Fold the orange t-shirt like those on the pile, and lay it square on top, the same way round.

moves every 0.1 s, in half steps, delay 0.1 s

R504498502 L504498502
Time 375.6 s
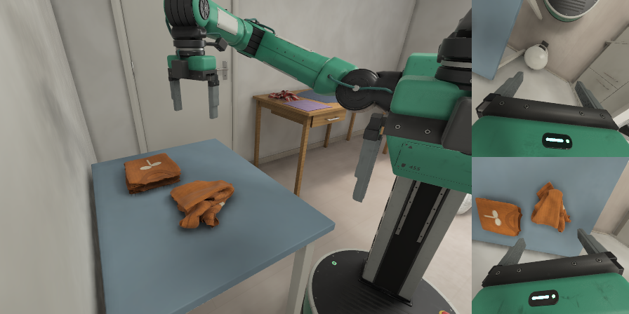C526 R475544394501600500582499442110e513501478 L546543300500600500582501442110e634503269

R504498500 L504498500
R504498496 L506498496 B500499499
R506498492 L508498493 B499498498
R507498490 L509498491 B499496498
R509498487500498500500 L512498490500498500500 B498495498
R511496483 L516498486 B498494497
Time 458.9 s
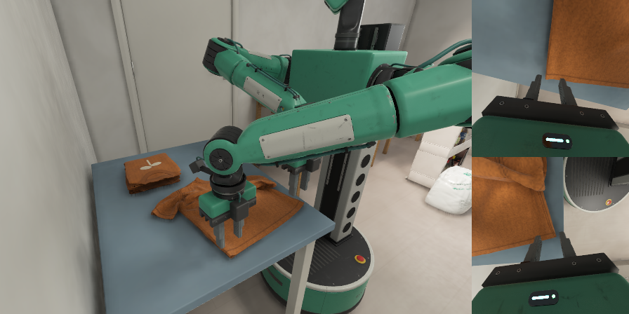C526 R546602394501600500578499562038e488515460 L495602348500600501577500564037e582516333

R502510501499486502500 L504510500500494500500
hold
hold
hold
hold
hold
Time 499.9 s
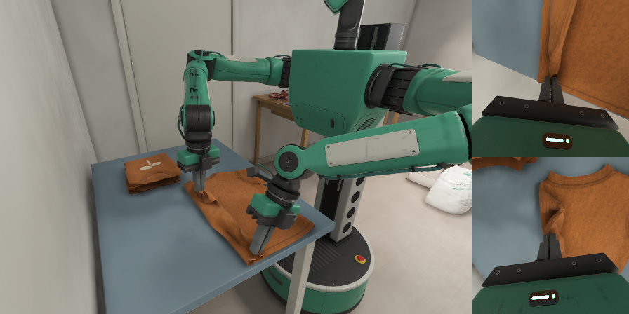C526 R474602398495600497578505562003e466524489 L509608346463590477576544548003e608522324

R519486516494512508500
R521488517492514512500
R524490519490516511500
R528492521490516511500
R525494522490516511500
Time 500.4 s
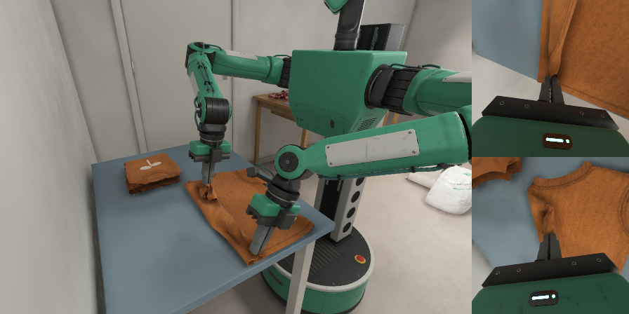C526 R479599402485599491584517551003e466518493 L509608346463590477576544548003e608522324

R520494519491514509500
R512496511
hold
R502500501500500500500
hold
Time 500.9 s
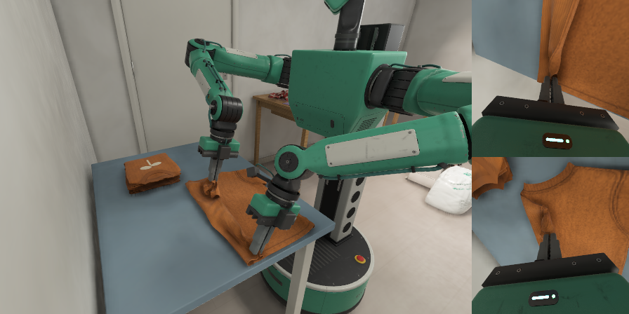C526 R483599405480597488587524543003e466515495 L509608346463590477576544548003e608522324

R501498503
R498496504
R489488499501500498500
R480482495502500496500
R474476494502500496500e501496498
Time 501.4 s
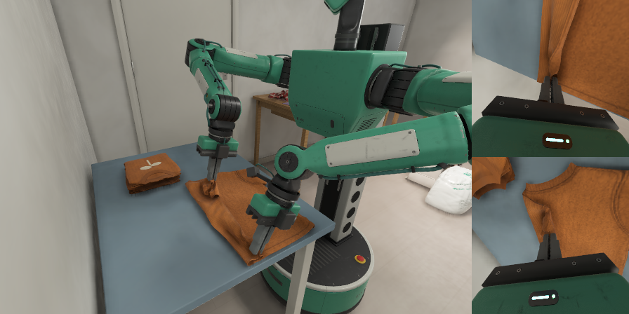C526 R481598404480597488587523543003e466515495 L509608346463590477576544548003e608522324

R472474493503500495500e501496498
R471474492503500495500e500498500
R471480492503500495500e501502498
R471484492
R474486494501500498500
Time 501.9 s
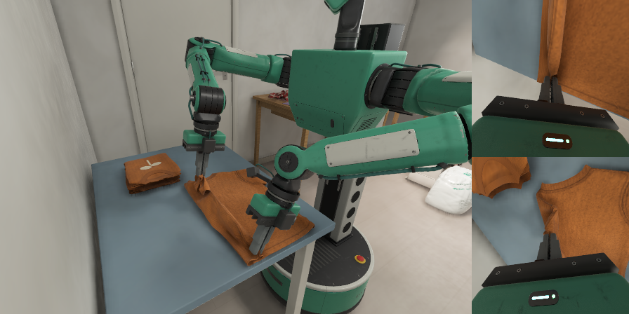C526 R473592401485598491588517544003e466513496 L509609346463590477576544548003e608522324

R476488495501500498500
R478490495502500496500
R479492496
R483494498
R491496500
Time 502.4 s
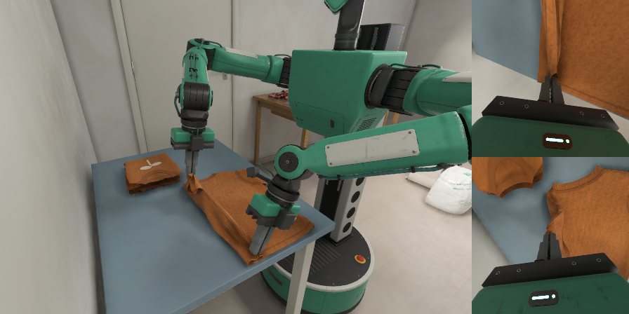C526 R467590399487599492588515544003e466515495 L509608346463590477576544548003e608522324

hold
hold
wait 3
R488500492503494495500
R476502481506488492500
R470504476506484492500
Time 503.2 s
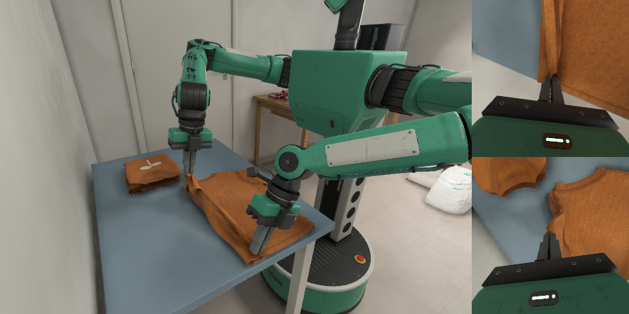C526 R465590398489599493588513546003e466516494 L509608346463590477576544548003e608522324

R470504476506484492500
R471506478505484494500e514522460
R476510481505484494500e515520461
R479512483503486495500
R480514486503488495500
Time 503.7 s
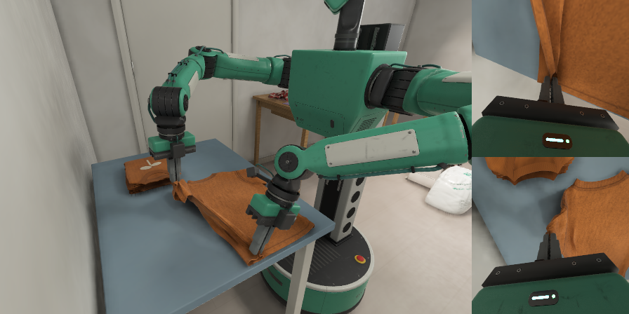C526 R458592391497600498581504559003e469521485 L509608346463590477576544548003e608522324

R481512488502488496500
R485512490502490496500
hold
hold
R501498503499500502500
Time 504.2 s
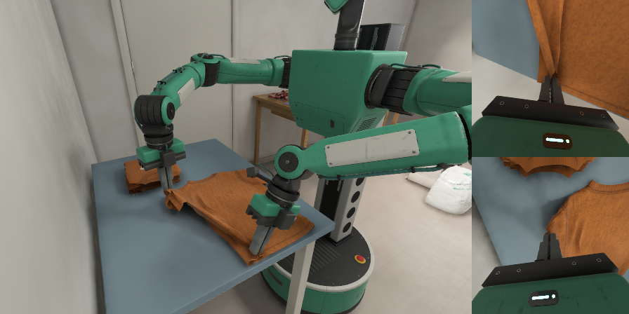C526 R453595388501600500575499566003e471526479 L509608346463590477576544548003e608522324

hold
hold
hold
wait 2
R509496509499502502500
R517496515497506505500
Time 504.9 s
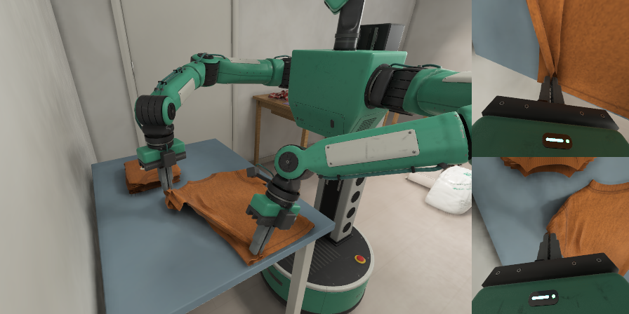C526 R453595388501600500575500566003e471526479 L509608346463590477576544548003e608522324

R524496519496508507500
R528496521494508508500
R531496522494508508500e489480526
R532496525494510508500
R533496523494510508500
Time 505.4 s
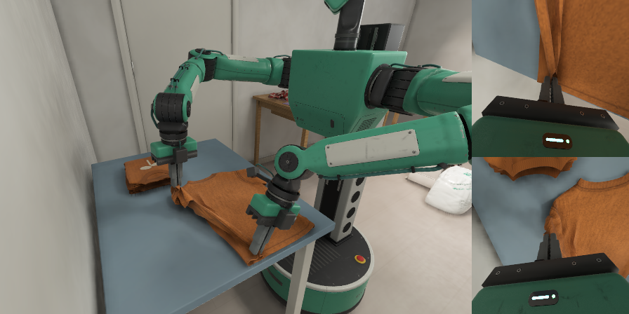C526 R459595392494600496579507561003e468522486 L509608346463590477576544548003e608522324

R531498522493510510500
R533502523493512510500
R532506525493512510500
R533514523491512509500e496488516
R533518523490512511500
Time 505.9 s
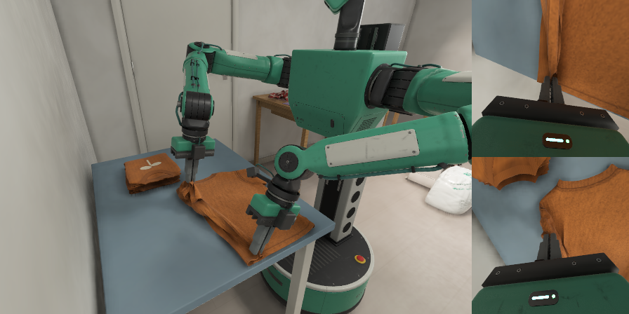C526 R468595398484598491584518551003e466517493 L509608346463590477576544548003e608522324

R531520522490512511500
R528520521491512509500
R523522516491510509500
R521520513491508509500
R518520513491506509500
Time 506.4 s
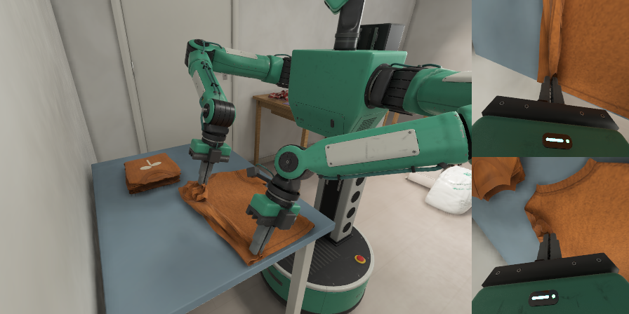C526 R475601403474595484586531540003e465515496 L509608346463590477576544548003e608522324

R516520513491506509500
R515516510492504507500
R512512508495504506500e501504494
R506506505e503498495
hold
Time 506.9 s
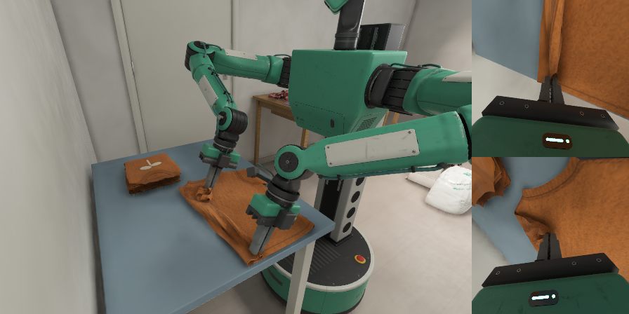C526 R479606405466592479586540533003e465517495 L509608346463590477576544548003e608521324

hold
hold
hold
R501500503
hold
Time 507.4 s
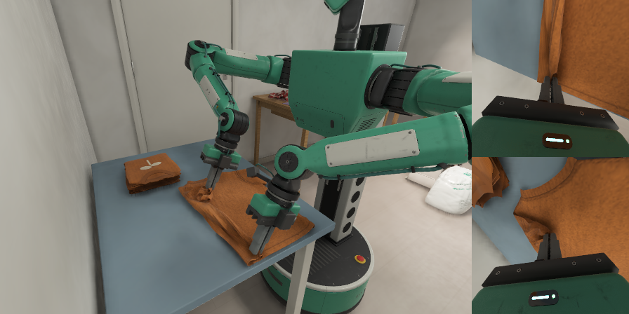C526 R480607405465591479586540533003e465516495 L509608346463590477576544548003e608522324

R500502504
hold
hold
hold
R504498504497500501500
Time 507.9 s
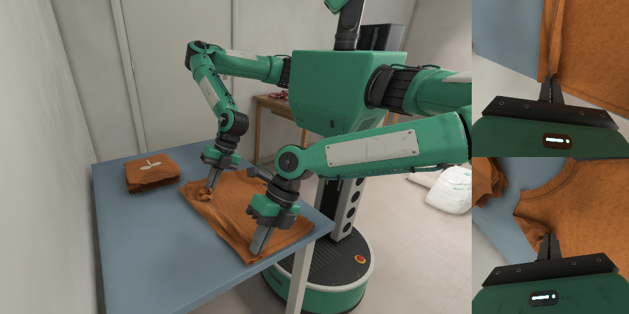C526 R480607406465591479586540533003e465517495 L509608346463590477576544548003e608522324

R510500507496502503500
R514500512
R516500513497502501500
R516500513496502503500
R516502513496504503500
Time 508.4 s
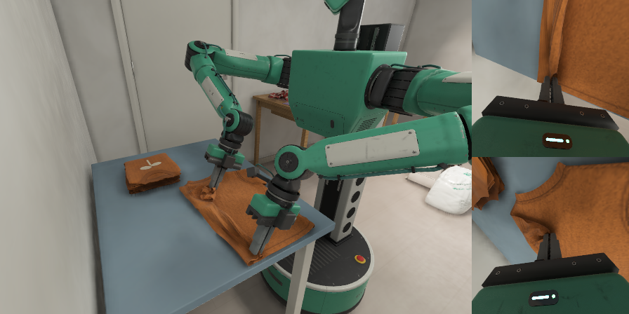C526 R482608408464590478586542530003e465517495 L509608346463590477576544548003e608522324

R514502512
R512500508497502501500
R506500505
hold
hold
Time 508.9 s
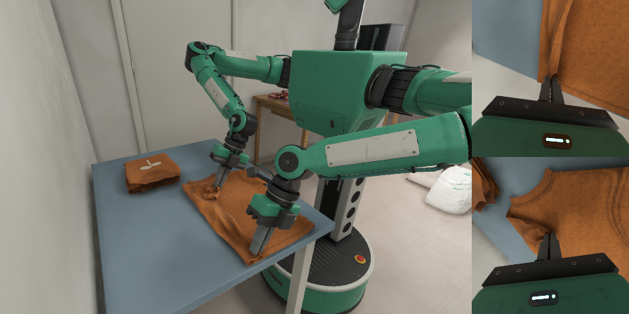C526 R485608409462590476586544528003e465517495 L509608346463590477576544548003e608522324

R501498503
hold
hold
hold
R502496501
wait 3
R499498502500500500508 L499498502500500500510
R496496503 L498496499500500500507
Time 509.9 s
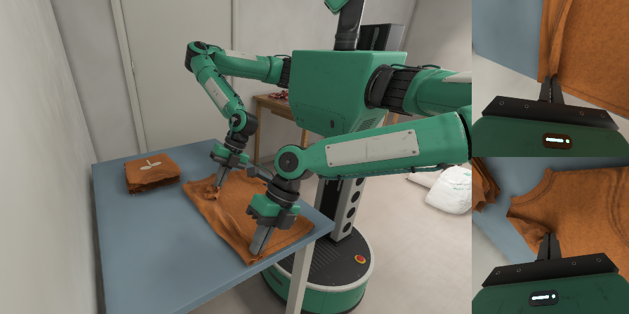C526 R485608409462590477586543528003e465517495 L509608346463590477576544548005e608522324

R493496501500500500514 L495494497500500500507
R492494498 L492494498
R494494499 L494494499
R500492504501500498500 L501492503
R507492508502498496503 L508490506502500496500
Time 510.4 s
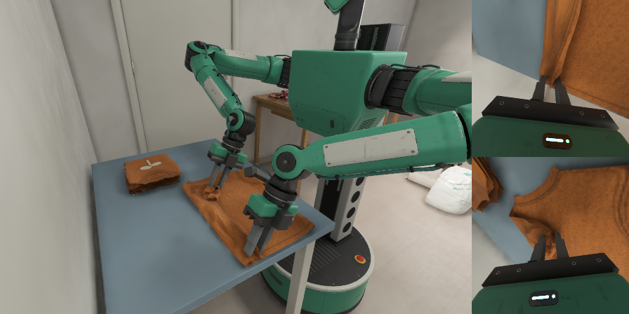C526 R483607409462590477586543528020e465517496 L508608345463590477576543548020e607522324

R515490510504498496500 L515490510503500495500e496486503
R521490513506496492500 L520488514504502493504e499488502
R525488517507496490500 L523488516505502489500e502490501
R526486520510496489505 L527486518506500487503
R529476522511496488500 L533480523506500487500
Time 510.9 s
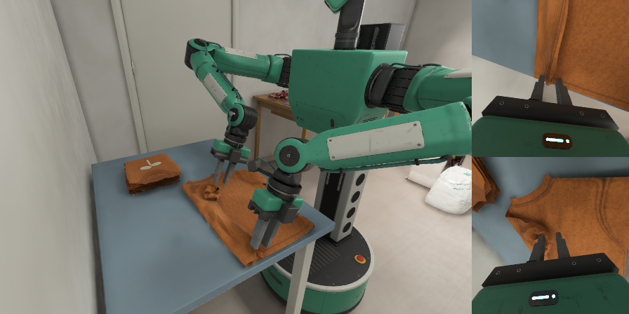C526 R488605412469593481587536533028e465515497 L512605348469593481580536549027e609519324

R537466525509494487504 L541474530509500487504
R543458531510494485500e502476514 L548468533510500485500
R548454533513494484504 L554466539511500483503
R548460533513494484500 L556472540511500483500
R544472533510494485500 L554480536508500484500e513486502
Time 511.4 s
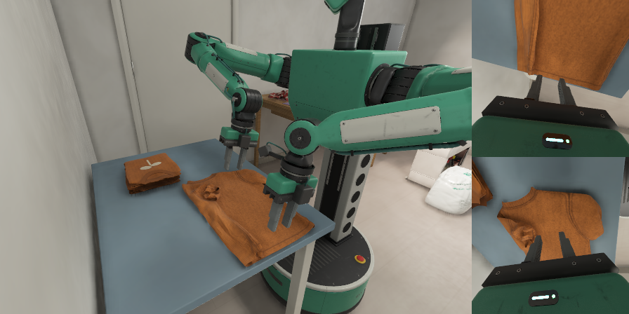C526 R499595419483598489589520540036e465509500 L525598356482598489583521551034e614516324

R542486532509496487500 L548490533507500486500
R540498531508496488504 L546500532506500487500
R539504529507496490500 L546508530505500489500
R539506529504498491500 L545512531507500490503
R537506528504498491500e500504500 L541514530506500492500
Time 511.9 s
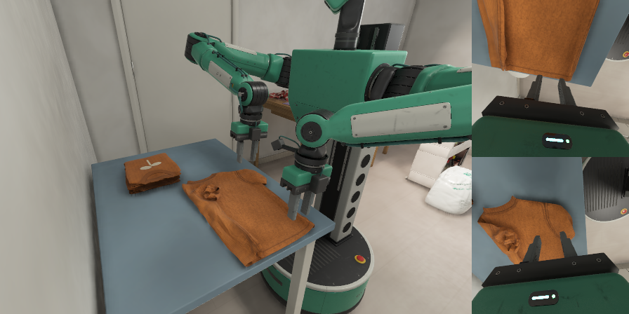C526 R510593427494600497589507545040e464509503 L537598365493600495585508552034e619514324

R534506526504498491504 L538514526504498491504
R529506522505498494500 L533510523504500493500e499498502
R524504519 L526508520503500495500e500498500
R513502513502500496500 L516504513502500496500
hold
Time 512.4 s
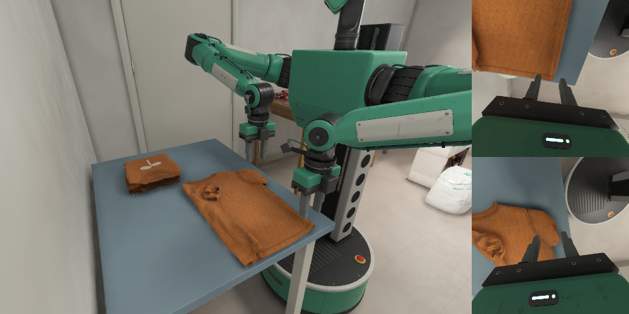C526 R518595432499600500589501546044e464510502 L546601370500600499585501552038e621516324

L501498503
hold
L501498503
R503510504 L501504503
R503524504499500502497 L501512503
R504534504499502502500 L501520503
